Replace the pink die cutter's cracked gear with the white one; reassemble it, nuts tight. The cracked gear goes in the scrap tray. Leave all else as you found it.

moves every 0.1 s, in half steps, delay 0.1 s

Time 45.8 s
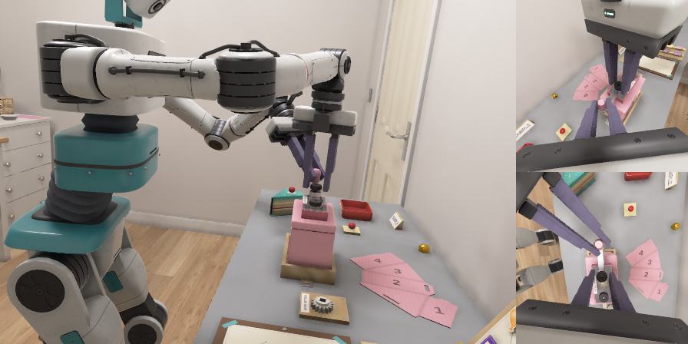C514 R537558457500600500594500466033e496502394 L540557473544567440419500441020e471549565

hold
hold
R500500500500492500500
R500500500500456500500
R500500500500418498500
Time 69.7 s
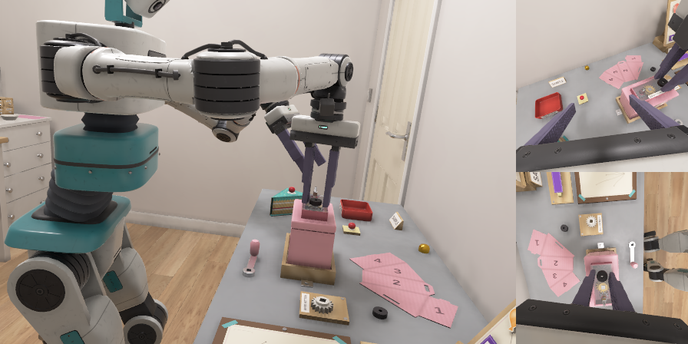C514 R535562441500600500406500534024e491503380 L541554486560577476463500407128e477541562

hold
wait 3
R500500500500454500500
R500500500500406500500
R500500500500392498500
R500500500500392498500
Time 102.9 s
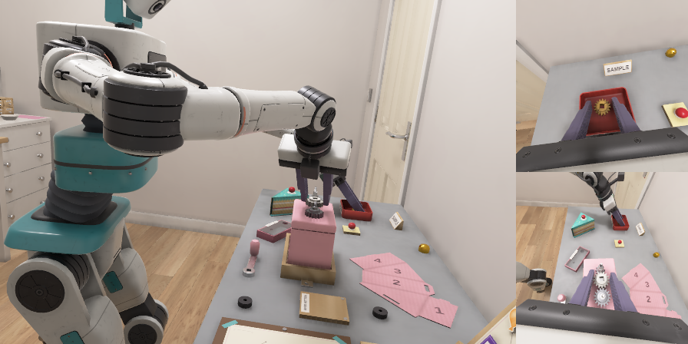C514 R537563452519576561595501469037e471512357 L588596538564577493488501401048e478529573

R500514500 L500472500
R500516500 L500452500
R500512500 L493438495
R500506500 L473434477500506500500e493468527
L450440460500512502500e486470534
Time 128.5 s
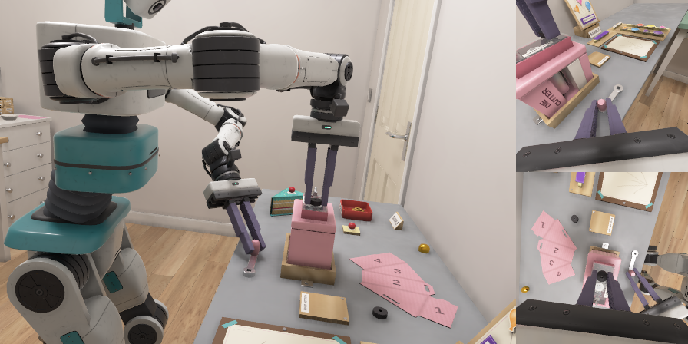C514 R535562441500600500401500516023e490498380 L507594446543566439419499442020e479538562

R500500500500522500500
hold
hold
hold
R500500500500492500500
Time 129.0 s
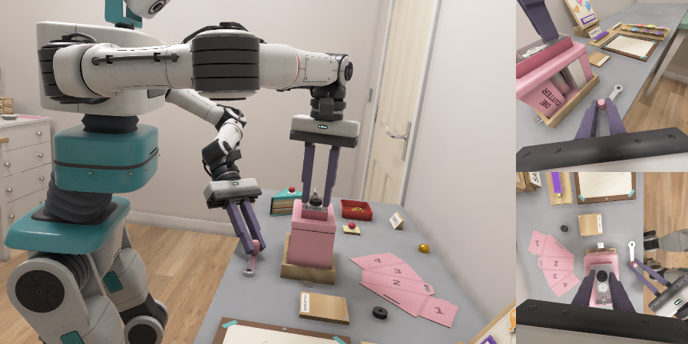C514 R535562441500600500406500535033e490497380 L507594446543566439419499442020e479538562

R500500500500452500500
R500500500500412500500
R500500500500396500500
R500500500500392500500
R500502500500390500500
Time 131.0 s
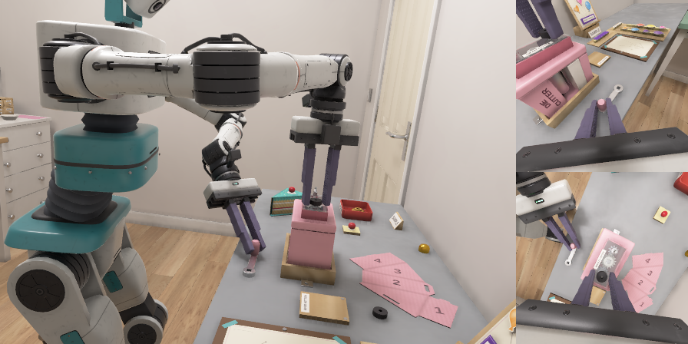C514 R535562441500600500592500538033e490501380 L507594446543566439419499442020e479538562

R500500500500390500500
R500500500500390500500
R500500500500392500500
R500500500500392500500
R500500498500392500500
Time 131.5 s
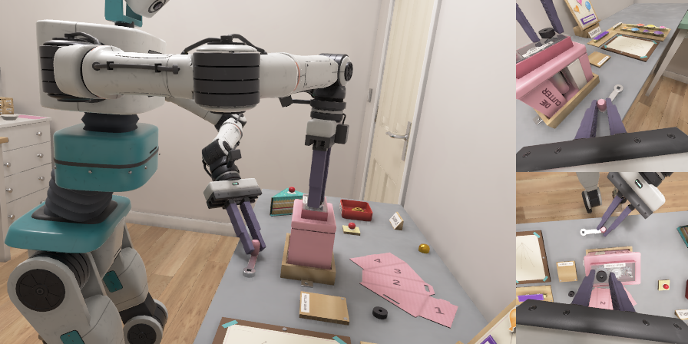C514 R535562441500600500524500597033e490501380 L507594446543566439419499442020e479538562

R500500498500392500500
R500500500500390500500
R500500502500398500500e500492502
R500500502500438498500
R500498500500478498500
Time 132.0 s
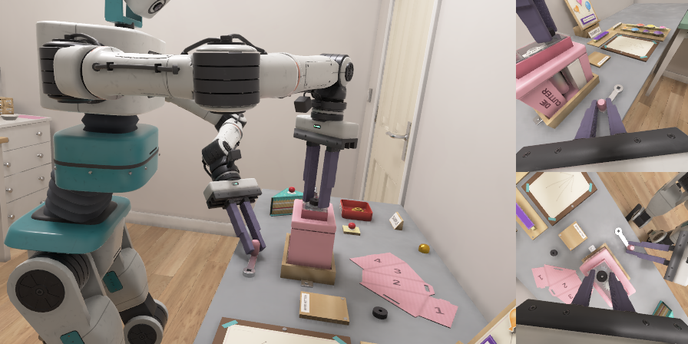C514 R535562441500600500433499574033e490501380 L507594446543566439419499442020e479538562

hold
R500500500498502500467
hold
R500500500500500500500
hold
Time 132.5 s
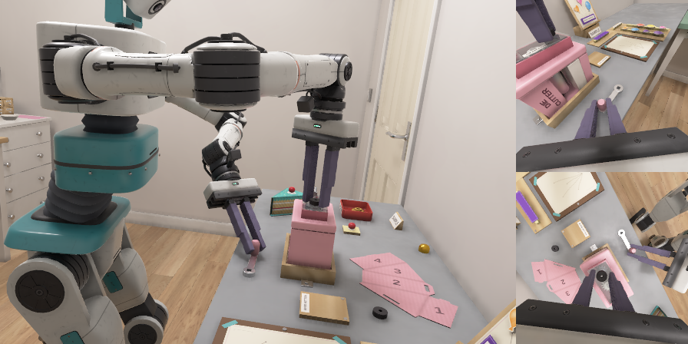C514 R535562441500600499431501572024e490501381 L507594446543566439419499442020e479538562

hold
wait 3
R500500500500546502500
R500500500500592502500
R500500500500608500500
R500500500502608500500
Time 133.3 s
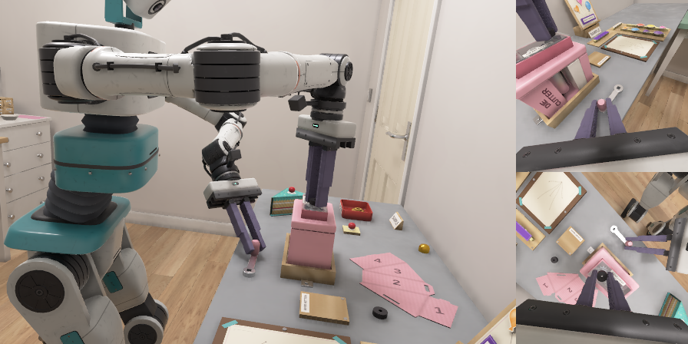C514 R535562441500600500468500595023e490501381 L507594446543566439419499442020e479538562

R500500500502608500500
R500500500500610500500
R500500500500610500500
R500500502500608500500
R500500502500608500500
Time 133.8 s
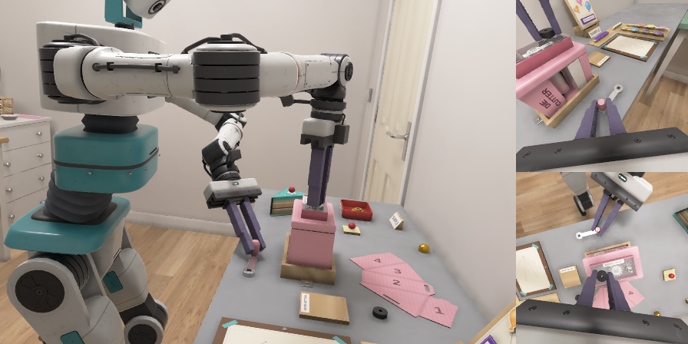C514 R535562440500600500558500582023e490501380 L507594446543566439419499442020e479538562

R500500502500608500500
R500500502500608500500e500492500
R500500502500610500500
R500500502500610500500
R500500502500608500500
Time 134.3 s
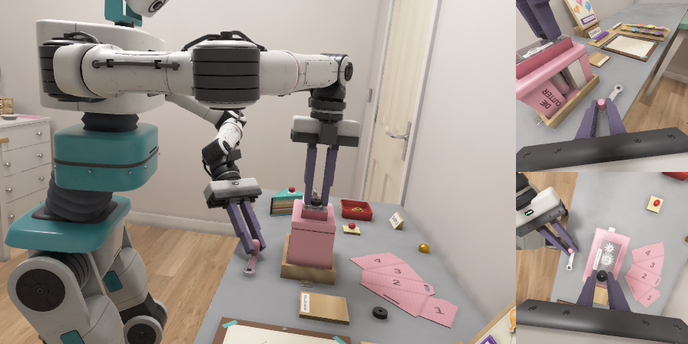C514 R535562440500600500600500492023e490500380 L507594446543566439419499442020e479538562

R500500502500608500500
R502500502500608500500
R502500502500608500500
R502500502500610498500e498490498
R502500502500610498500
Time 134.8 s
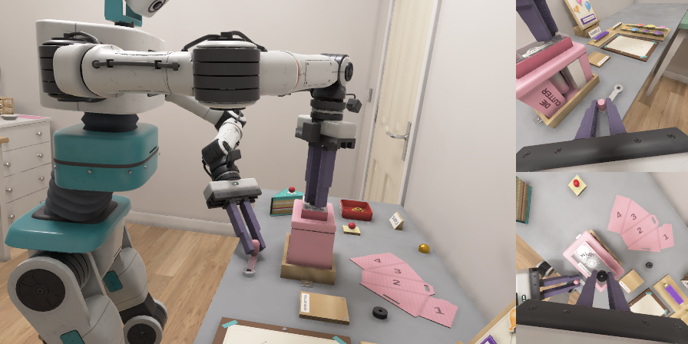C514 R535562440499600500534500406023e490499380 L507594446543566439419499442020e479538562

R502500502500608500500
R502500500500608500500
R502500500500610498500
R502500500500610498500
R502500500500608500500
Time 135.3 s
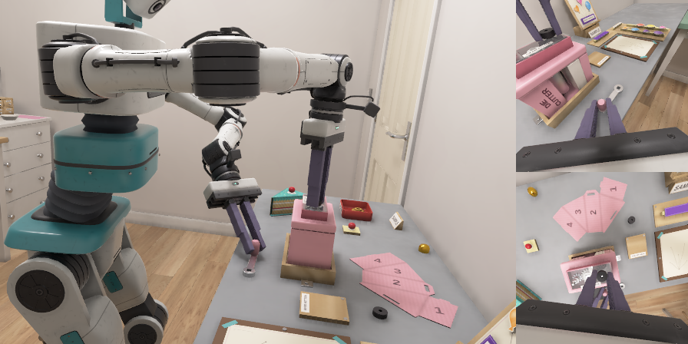C514 R535562441500600500436500423023e490499380 L507594446543566439419499442020e479538562

R502500500500608500500
R502500500500608500500
R502500500500610500500
R502500500500602500510
R500500500500562500500e500490502
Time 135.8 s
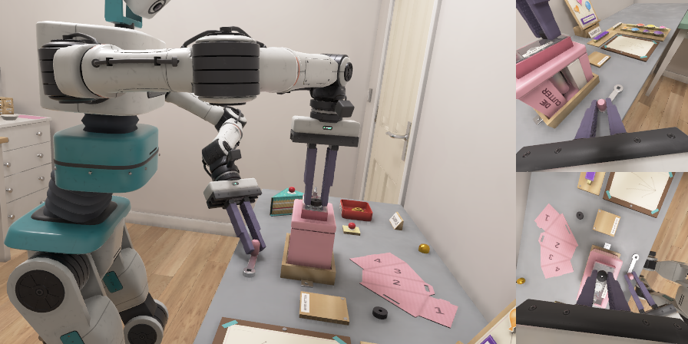C514 R535562441500600500401500516023e490499380 L507594446543566439419499442020e479538562

R500500500500522500500
hold
R500500500500492500500
R500500500500452500500
R500500500500412500500
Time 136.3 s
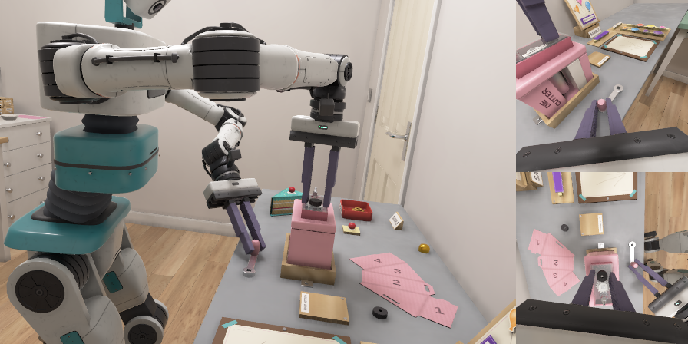C514 R535562441500600500404500527033e490498380 L507594446543566439419499442020e479538562

R500500500500394500500
R500500500500392500500
R500502500500392500500
R500502498500390500500
R500500498500390500500
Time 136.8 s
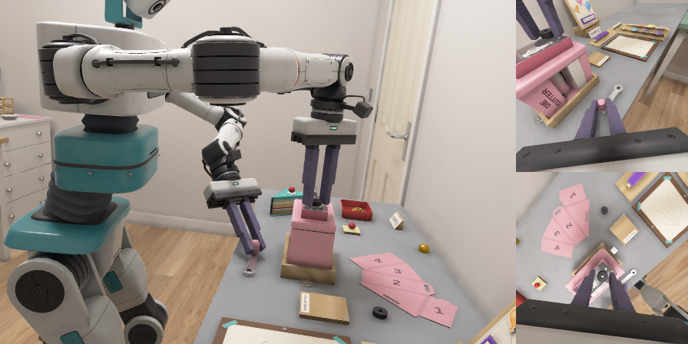C514 R535562441500600500419500441033e490499380 L507594446543566439419499442020e479538562

R500498500500392498500
R500500502500392498500
R500500500500392500500e500498500
R500500500500392500500
R500500500500390500500
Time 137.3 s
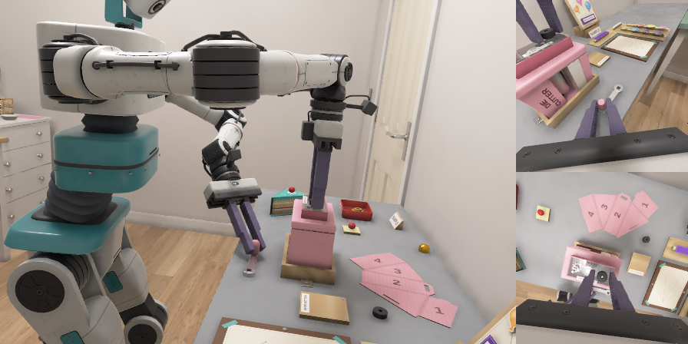C514 R535562441500600500520500402033e490500380 L507594446543566439419499442020e479538562

R498502500500390500500
R500500500500392500500
R500500500500392500500
R500500500500392500500
R500500500500392500500
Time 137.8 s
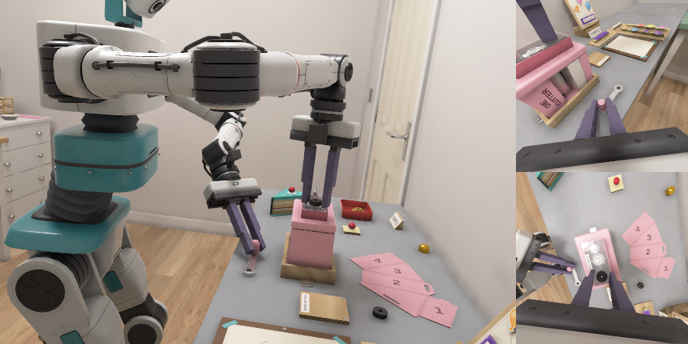C514 R535562441500600500595500468033e490501380 L507594446543566439419499442020e479538562

R500500500500390500500e500496500
R500500500500390500500
R500500500500392500500
R500500500500392500500
R500500500500392500500
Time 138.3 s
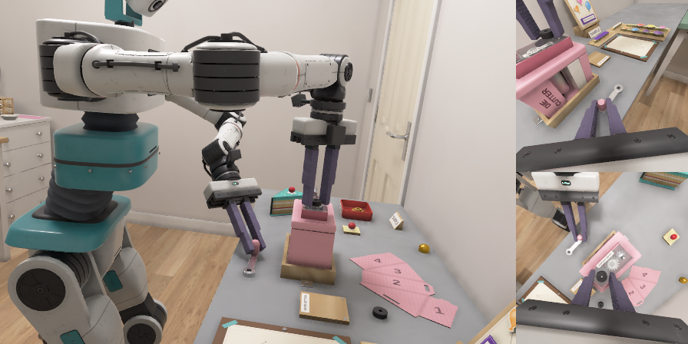C514 R535562441500600500576500565033e490501380 L507594446543566439419499442020e479538562

R500500500500392500500
R500500500500390500500
R500500500500390500500
R500500500500392500500
R500500500500392500500
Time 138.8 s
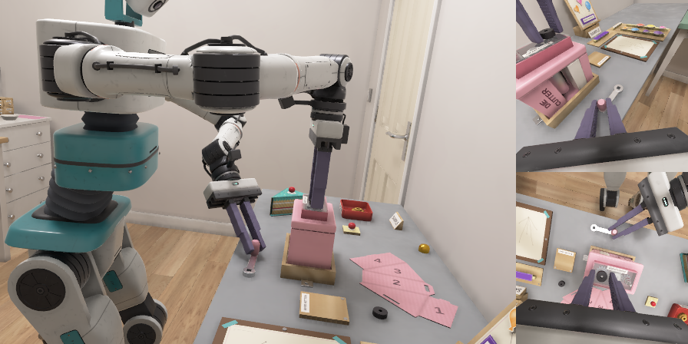C514 R535562441500600500482500598033e490502380 L507594446543566439419499442020e479538562

R500500500500398498500
R500500500500438498500
R500500500500478500500
hold
R500500500500500500467
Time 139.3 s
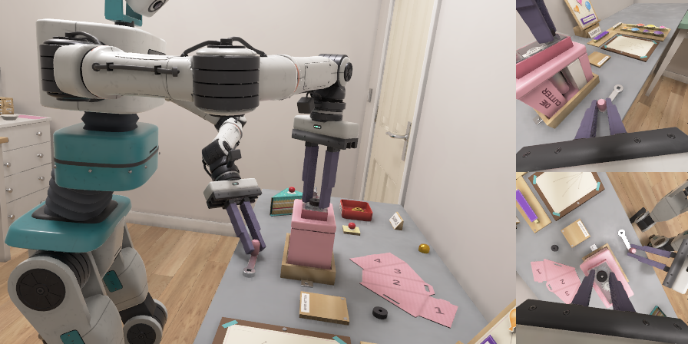C514 R535562441500600500429500571033e490502380 L507594446543566439419499442020e479538562

hold
hold
hold
hold
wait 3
R500500500500548500500e500490502
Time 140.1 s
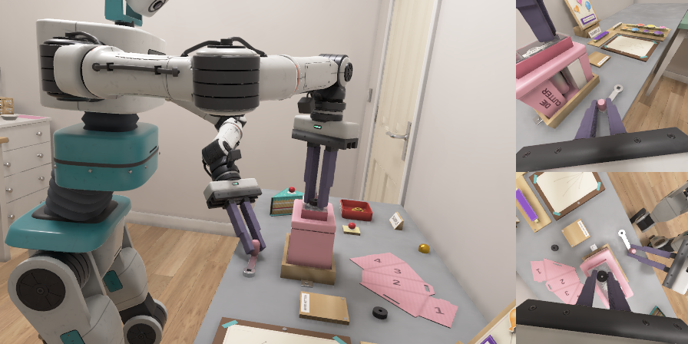C514 R535562441500600500430500571024e490502380 L507594446543566439419499442020e479538562

R500500500500594500500
R500500500500608500500
R500500500500608500500
R500500500500608500500
R500500500500608500500
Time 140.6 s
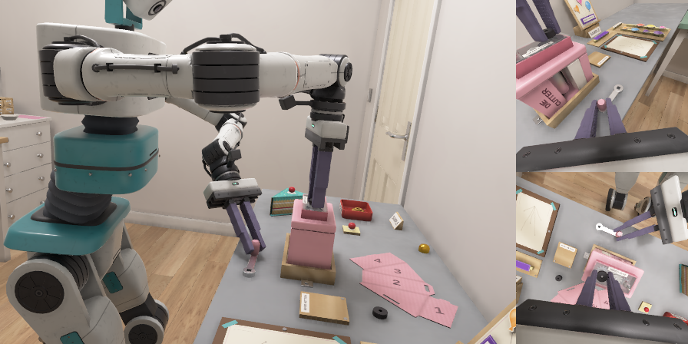C514 R535562441500600500509500600024e490501380 L507594446543566439419499442020e480538562

R500500500500610502500
R500500500500610502500
R500500500500608500500
R500500500500608500500
R500500502500610500500
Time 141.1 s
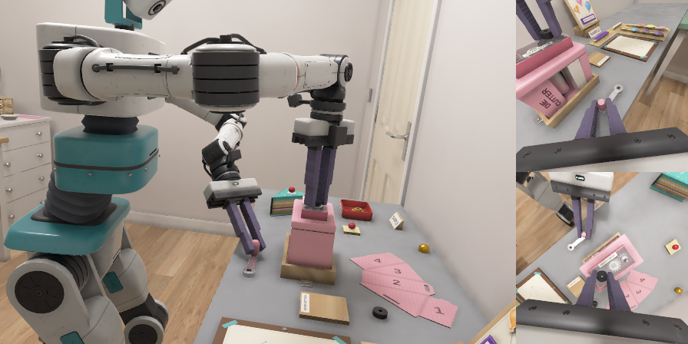C514 R535562440500600500585500552024e490501380 L507594446543566439419499442020e480538562

R500500502500610500500e500494500
R500500502500608500500
R500500502500608500500
R500500502500610500500
R502500502500610500500
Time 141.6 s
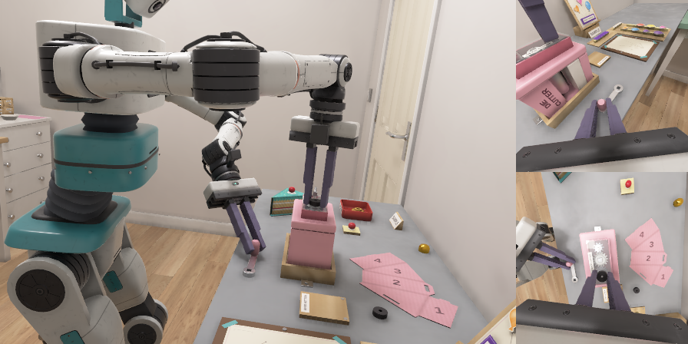C514 R535562440500600500588500452024e490501380 L507594446543566439419499442020e479538562

R502500502500608500500
R502500502500608500500e498490498
R502500500502610500500
R502500500500610500500
R502500500500610500500
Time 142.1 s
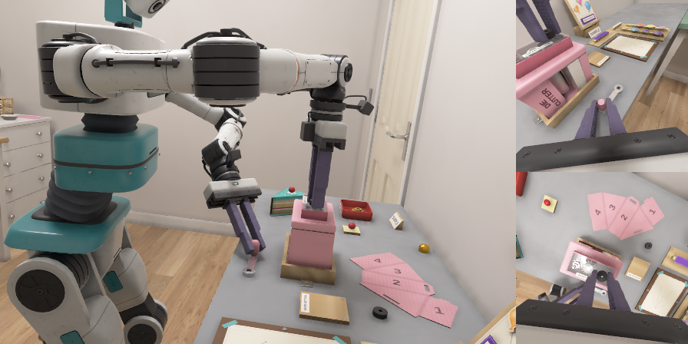C514 R535562441500600500503500400024e490499380 L507594446543566439419499442020e479538562

R502500500500610500500
R502500500500608500500
R502500500500608500500
R502500500500610500500
R502500500500610500500
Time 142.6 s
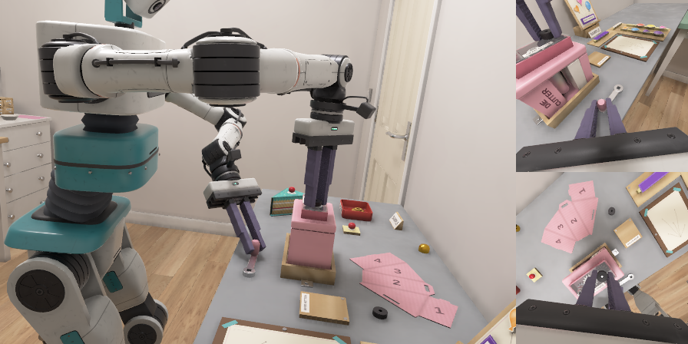C514 R535562441500600500410500456024e490499380 L507594446543566439419499442020e479538562

R502500500500608500500
R500500500500602500510e498488498
R500500500500564500500
hold
hold
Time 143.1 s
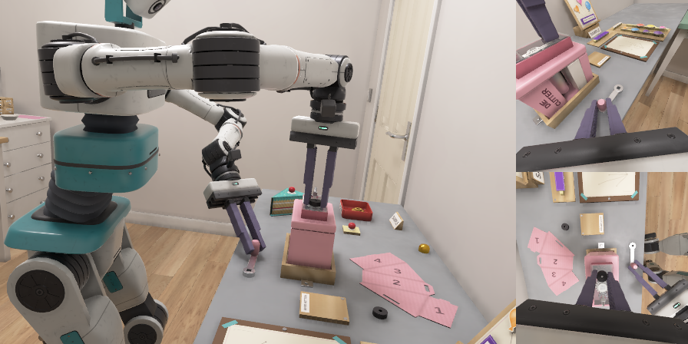C514 R535562441500600500406500533025e490498380 L507594446543566439419499442020e479538562

R500500500500492500500
R500500500500456500500
R500500500500416500500
R500500500500398500500
R500500500500394498500
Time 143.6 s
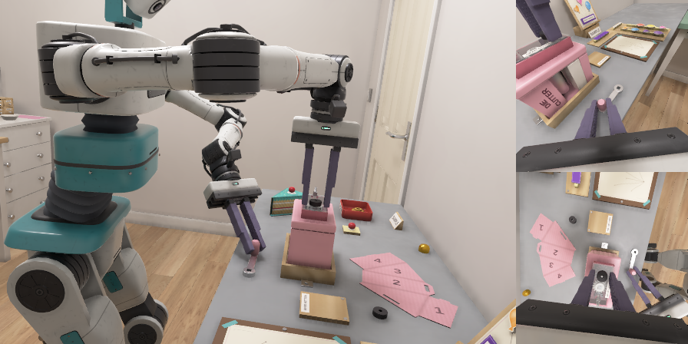C514 R535562441500600500400500491034e490498380 L507594446543566439419499442020e479538562

R500500500500394498500
R500500498500396500500
R500500500500396500500
R500500500500394500500
R500500500500394500500
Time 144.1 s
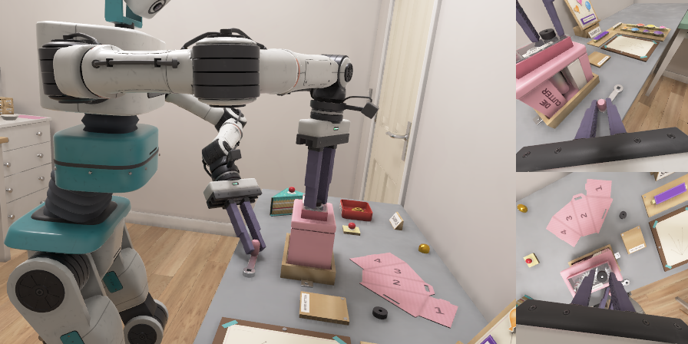C514 R535562441500600500445500416034e490500380 L507594446543566439419499442020e479538562

R500500500500396500500
R500500500500396500500
R500500500500394500500e500498500
R500500500500394500500
R500500500500394500500
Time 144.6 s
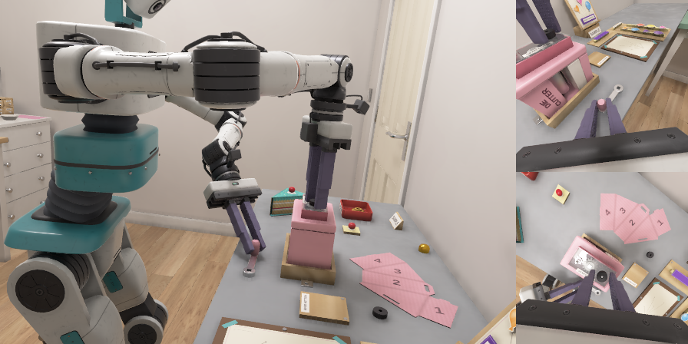C514 R535562441500600500551500414034e490500380 L507594446543566439419499442020e479538562

R500502500500394500500
R500500500500396500500
R500500500500396500500
R500500500500394500500
R500500500500394500500
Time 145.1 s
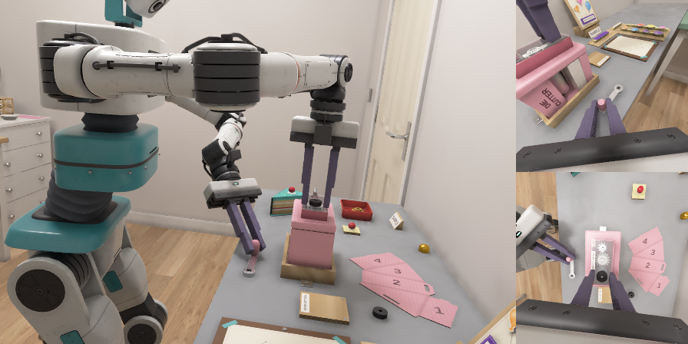C514 R535562441500600500600500497034e490501380 L507594446543566439419499442020e479538562

R500500500500402500500
R500500500500440500500
R500500500500480500500
hold
R500500500500500500466
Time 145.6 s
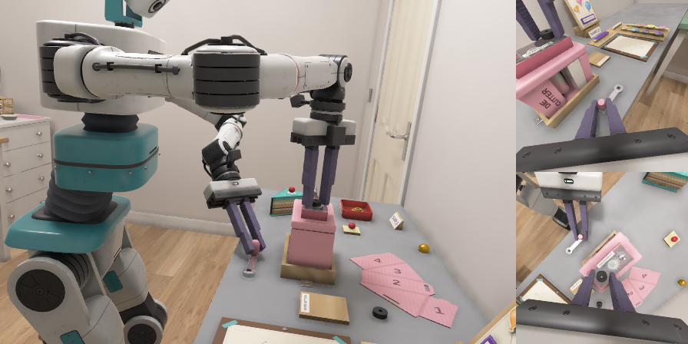C514 R535562441500600500586500552034e490502380 L507594446543566439419499442020e479538562

Re500494500
hold
hold
hold
hold
R500500500500508500500
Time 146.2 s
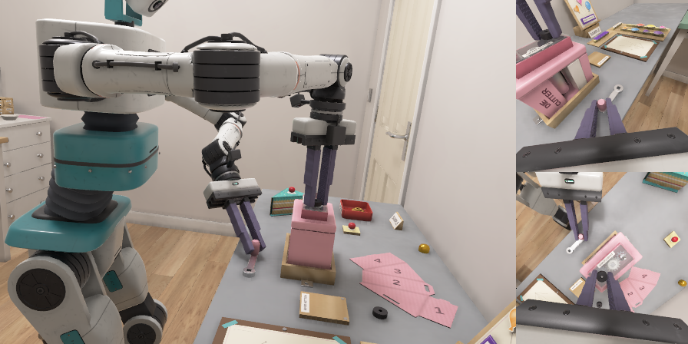C514 R535562441500600500586500552023e490501380 L507594446543566439419499442020e479538562

R500500500500546500500
R500500500500584500500
R500500500500600500500
R500500500500604500500
R500500500500606500500e498492498
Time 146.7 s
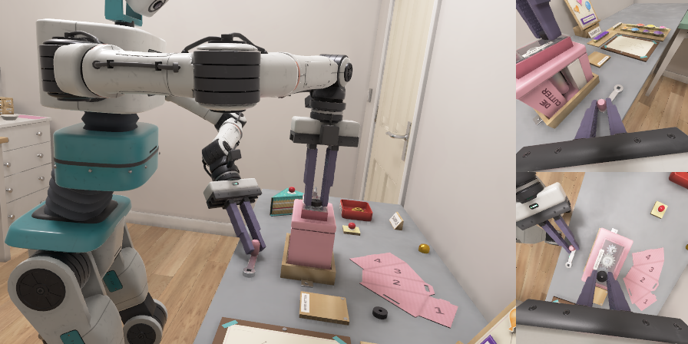C514 R535562441500600500600500491023e490501380 L507594446543566439419499442020e479538562

R500500500500606500500
R500500500500604500500
R500500500500604500500
R500500500500606500500
R500500500500606500500
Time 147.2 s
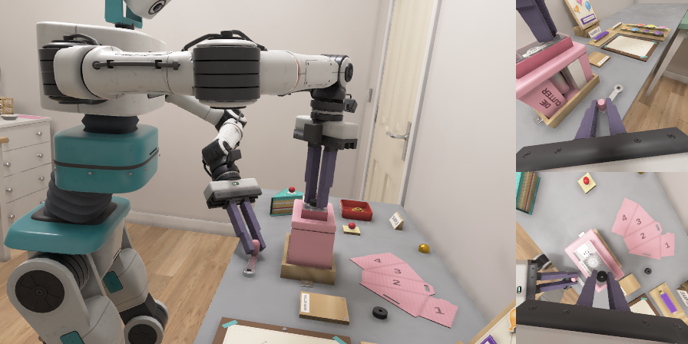C514 R535562441500600500546500411023e490500380 L507594446543566439419499442020e479538562

R500500500500604500500
R500500500500604500500
R500500500500606500500
R500500500500608500500
R500500500500608500500e500494500
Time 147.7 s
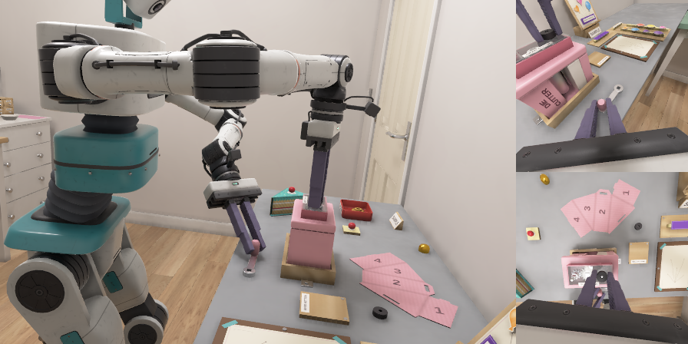C514 R535562441500600500451500413025e490500380 L507594446543566439419499442020e479538562

R500500500500608500500
R500500500500606500500
R502500500500608500500
R502500500500608500500
R500500502500600500500
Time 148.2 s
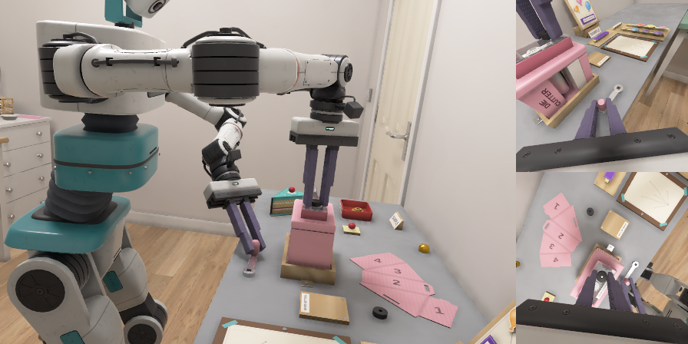C514 R535562440500600500400500495025e490499380 L507594446543566439419499442020e479538562

R500500502500564500500
hold
R502500500500506500500
hold
R502500500500504500513
hold
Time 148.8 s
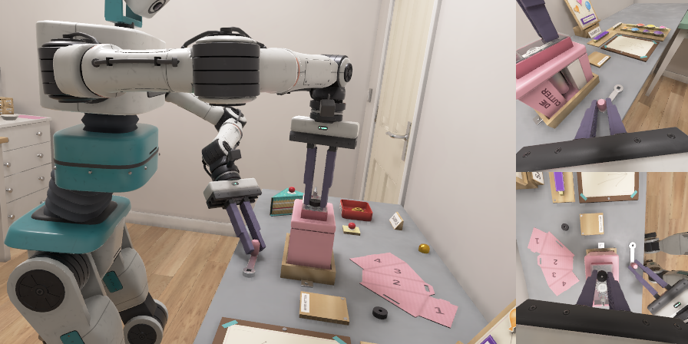C514 R535562441500600500405500531023e490499380 L507594446543566439419499442020e479538562

R500500500500502500500
Re500490502
hold
R500500500
R500498500 L500498500
R500488500 L500488500
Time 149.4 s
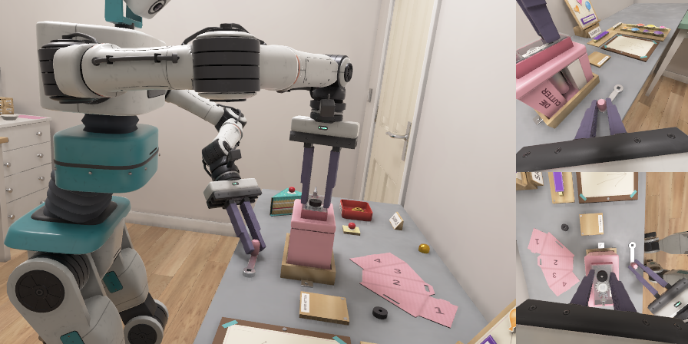C514 R535562441500600500405500532036e490498380 L507594446543566439419499442020e479538562

R502476498500498500500 L500474500
R505470493500488500500 L500452500
R510474485500474500500 L502430502e519452504
R520490469500454500500 L509408507e523430509
R529506460500436500500 L518396514
